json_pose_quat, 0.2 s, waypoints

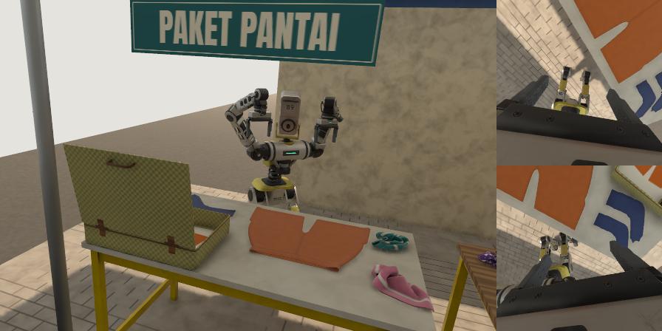R 332 -343 451, 0 0 -100, 0 -100 0, 110. L 404 32 423, 0 0 -100, 0 -100 0, 110. Base. Camera 1963 -1121 808, -88 39 -28, 39 92 6
{"right": {"position": [0.332, -0.343, 0.451], "rotation": [0.000, -1.000, 0.000, 0.001], "gripper": 0.110}, "left": {"position": [0.404, 0.032, 0.423], "rotation": [0.001, 1.000, 0.001, -0.001], "gripper": 0.110}, "base": [0.000, 0.000, 0.000]}

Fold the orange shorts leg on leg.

{"right": {"position": [0.331, -0.343, 0.451], "rotation": [0.000, -1.000, 0.000, 0.000]}, "left": {"position": [0.402, 0.032, 0.424], "rotation": [0.001, 1.000, 0.001, 0.000]}, "base": [0.024, 0.000, 0.002]}
